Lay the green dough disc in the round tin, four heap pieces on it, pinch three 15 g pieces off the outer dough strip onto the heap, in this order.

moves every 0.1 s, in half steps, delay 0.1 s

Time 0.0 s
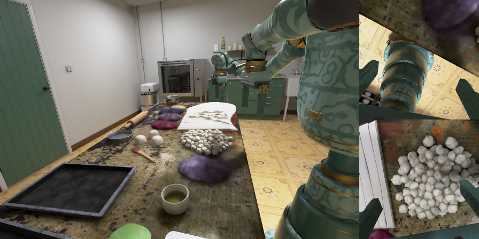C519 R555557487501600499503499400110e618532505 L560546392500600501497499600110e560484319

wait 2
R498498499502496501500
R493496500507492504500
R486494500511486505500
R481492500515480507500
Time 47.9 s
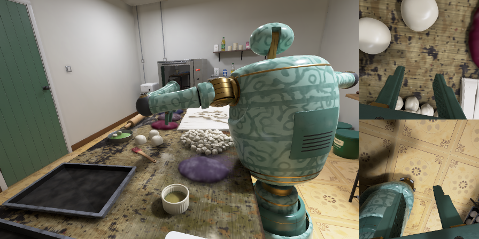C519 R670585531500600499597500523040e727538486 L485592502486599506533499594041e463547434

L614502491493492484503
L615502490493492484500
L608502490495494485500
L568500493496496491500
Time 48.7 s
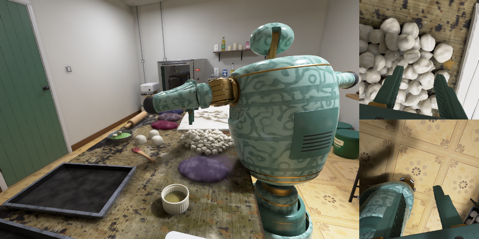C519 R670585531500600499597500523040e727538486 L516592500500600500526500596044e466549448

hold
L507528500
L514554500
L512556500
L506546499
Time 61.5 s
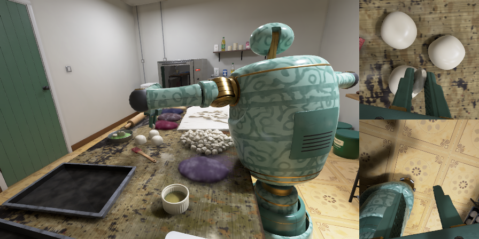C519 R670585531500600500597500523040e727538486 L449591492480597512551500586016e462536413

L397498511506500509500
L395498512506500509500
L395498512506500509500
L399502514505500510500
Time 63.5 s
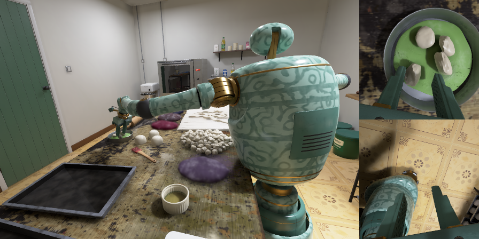C519 R662586531502599484599500511036e720542496 L406598498469593519551500586038e462547428

R448506496473518497500 L556434478498502496500
R448506496472520499500 L573448485496506495500
R447506498471520501500 L592470501492516490500
R442506499476518501500 L604488515488522485500
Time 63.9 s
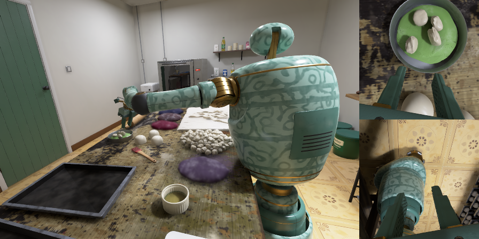C519 R651587530499594465600500498036e710546507 L420589496473595518556501583038e461540418

R425504503485512502500 L610496524488524485500
R411500506492506502500 L612500525488524485500
R402498505 L614498525486524484500
R401500507 L613498524488524485500
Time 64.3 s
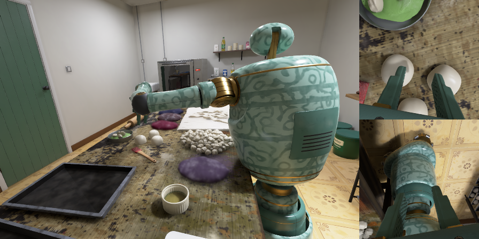C519 R633588531497590457600500492036e696550517 L445589501485598512570502571038e461542423

R402500509 L615498523490524486500e502510534
R408500508 L615500520491522487500
R445500505 L611498518495522492500
R483498501 L613498516501522498500
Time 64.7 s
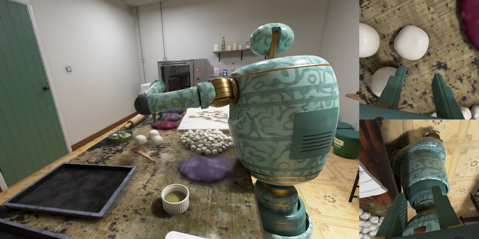C519 R615588532497590457600499492036e680552524 L469589506494599508581500558038e462544430

R500498500 L616498514504522500500
L615500513504520500500
L610500513504520500500
L610498513504520500500
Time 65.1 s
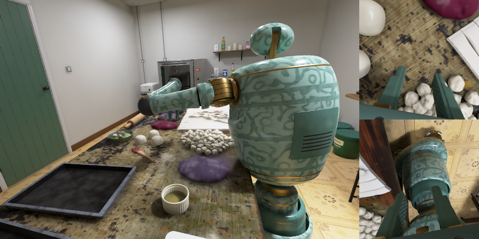C519 R614588532497591458600500492036e680552523 L497589509494599513590500543038e464548438

L615498513504520500500
L613498512504520500500
L613498512504522500500
L610498513504520500500
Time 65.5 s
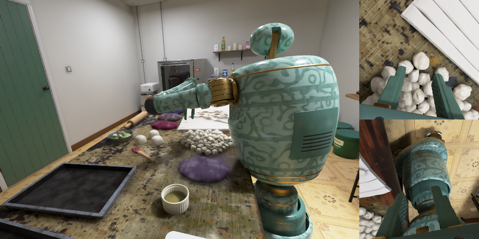C519 R614588532497591458600500492036e680552523 L518589512495598516595500530038e469551454

L613500512506520499500e547514579
L613500512506520499500e555516577
L611498511506520499500e561510576
L611498511506520499500e566506575
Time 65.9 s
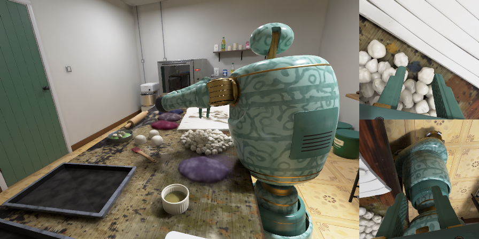C519 R614588532497591458600500492036e680552523 L543589514497598521599500516038e481553472

L611498511504520498500e573506572
L611498511504522498500e582506565
L612498509506522499500e586508559
L611498508506520499500e590506552
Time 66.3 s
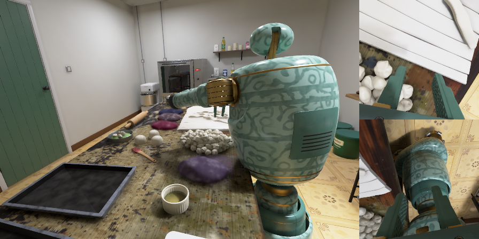C519 R615588532497591458600500492036e680552523 L567588517500597524600500500038e498554487

L613498505504516500500e595502548
L612498502503508499500e598498543
L611498496e599494534
L611498492501502498500e602492526
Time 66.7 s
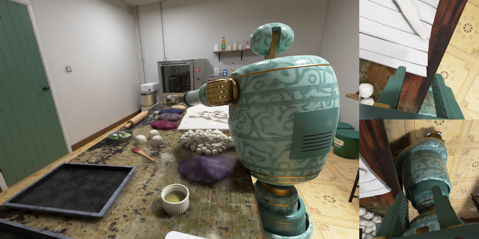C519 R615588532497591458600500492036e680552523 L595588517501597525600501493038e520553496

L612498490e603492517
L602500491e595496510
L563498494
L520498498
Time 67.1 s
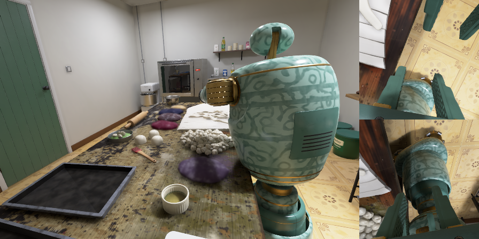C519 R615588532497591458600500492036e680552523 L612588516501597526600501492038e540551499

hold
hold
hold
B500498503
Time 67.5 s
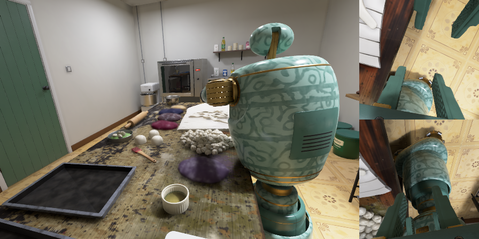C519 R615588532497591458600500492036e680552523 L612588516502597526600500492038e540551499

B499494510
B498490517
B497486523
B496482530
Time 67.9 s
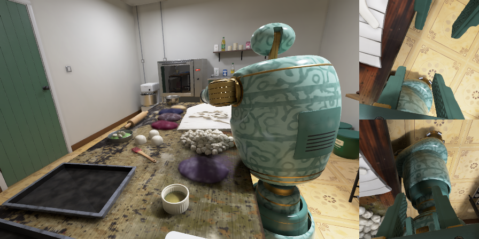C519 R613588533499591458600500497036e679552527 L611588516501597526600500497038e540551496

B496479537
B496475543
B495471549
B494468554
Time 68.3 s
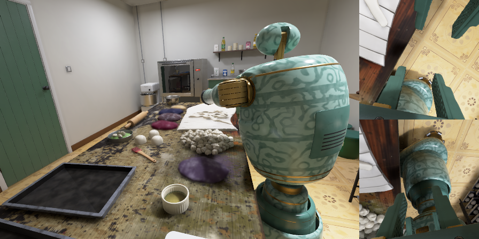C519 R608588534504591458600500510036e675552537 L609588517498597526600500510038e540551488

B494465560
B494462565
B494459569
B494457572
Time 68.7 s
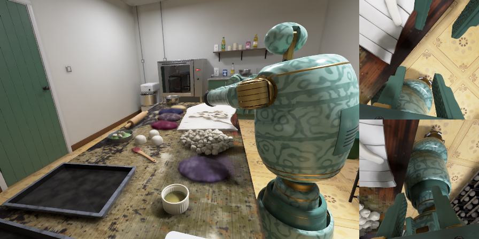C519 R601588534512591460596500529036e666552550 L605588518493597525596500529038e543551476

B493455575
B493454578
B493453580
B493452582
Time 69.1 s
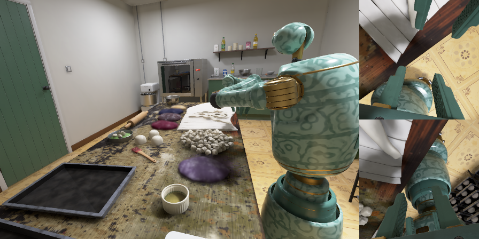C519 R593588533521591464586500551036e652552563 L600588518487597522586500551038e550551463

L500500500 B493451583
B493450583
B493451583
B493452582
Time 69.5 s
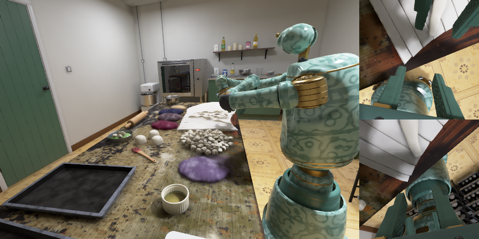C519 R584588530530591470571500571036e633552574 L595588517482597518571500571038e561551451

B493452581
B493453580
B493455576
B494456574
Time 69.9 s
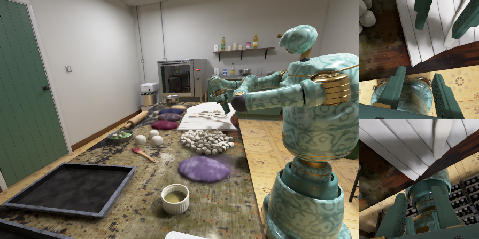C519 R577588524536591478551500586036e614552579 L591588514478597513551500586038e574551442

B494458570
B494461566
B494464561
B494467556
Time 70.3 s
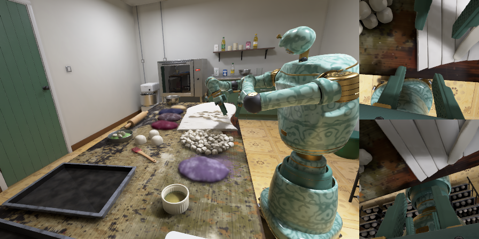C519 R572588518540591486533500594036e597552580 L588588512476597508533500594038e585551438

B495470550
B496473545
B496478539
B496481532
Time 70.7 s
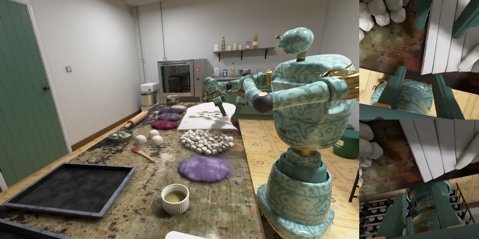C519 R570588514542591492519500598036e586552578 L586589510475597505519500598038e594551436

B497485526
B498489519
B499493512
hold
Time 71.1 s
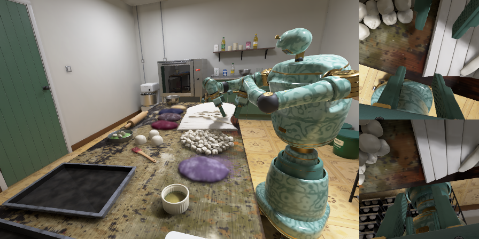C519 R569588512542591494513500599036e581552577 L585588508474597503513500599038e598551435

hold
hold
hold
R516528501498500492495 L501516503
R531556503497500482491 L501534503500500500503
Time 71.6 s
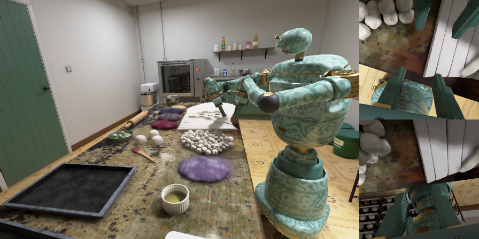C519 R569589512542590494513500599033e581554577 L585589508474597503513500599038e598552435

R537566505497502479500 L499540502
R536564503497502482500 L499538502
R529558502499500487500 L501538503500502500500e512538503
R519550500500500493500 L500540504500502500505
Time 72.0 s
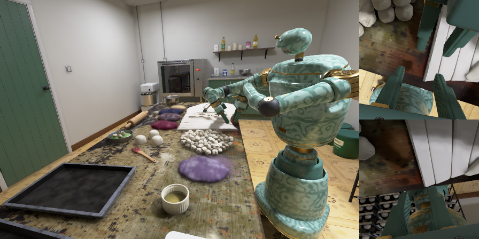C519 R577603513555583492514500599027e585564578 L585598509475597503513500599041e600560436

R510542499 L500540504
R504536500 L501536503
R502532501 L500520500
R502528501 L500506500
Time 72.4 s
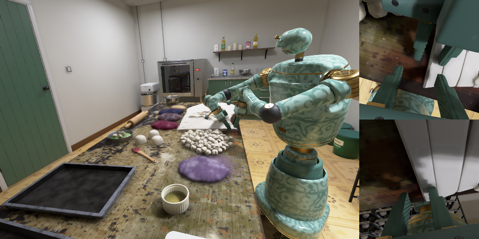C519 R578612512557582492514500599027e587567578 L584606510475597504514500599046e602565436

R500522500
hold
hold
hold
